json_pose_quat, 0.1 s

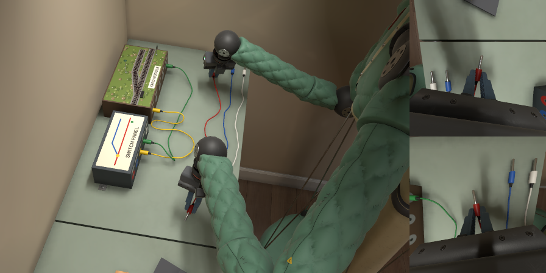R 664 -112 55, 24 -21 -95, -81 -58 -8, 13. L 461 441 56, 4 32 -95, 99 8 7, 13. Camera 211 1047 1174, 23 -60 -77, -89 -46 8
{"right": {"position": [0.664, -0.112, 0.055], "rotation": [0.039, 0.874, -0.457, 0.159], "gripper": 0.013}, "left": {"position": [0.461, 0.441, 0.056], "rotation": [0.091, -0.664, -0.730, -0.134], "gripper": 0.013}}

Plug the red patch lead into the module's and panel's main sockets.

{"right": {"position": [0.675, -0.071, 0.068], "rotation": [0.024, 0.929, -0.332, 0.163], "gripper": 0.000}, "left": {"position": [0.491, 0.431, 0.069], "rotation": [0.078, -0.760, -0.630, -0.143], "gripper": 0.000}}
